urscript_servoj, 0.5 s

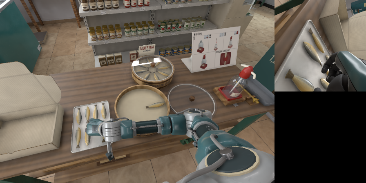R joints 33 36 -71 110 6 -53 5, 487 -9 842, 49 -24 -84, 44 90 -1, 20, tips 17 22 107, 17 72 107, 6 43 74, -10 40 66, -21 39 60. Torso joints 780. Base. Camera 122 -39 1498, 58 -30 -76, -47 -88 0
servoj([0.5693, 0.6231, -1.2410, 1.9223, 0.1087, -0.9334, 0.0798])
rq_move(201)
set_thumb([0.017, 0.022, 0.107])
set_index([0.017, 0.072, 0.107])
set_middle([0.006, 0.043, 0.074])
set_ring([-0.010, 0.040, 0.066])
set_little([-0.021, 0.039, 0.060])
set_torso([0.780])
set_base([0.000, 0.000, 0.0000])

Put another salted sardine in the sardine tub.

servoj([0.5181, 0.6442, -1.2458, 1.8635, 0.0786, -0.8346, 0.0881])
set_index([0.016, 0.072, 0.107])
set_ring([-0.010, 0.040, 0.065])
set_base([0.000, 0.000, 0.0003])
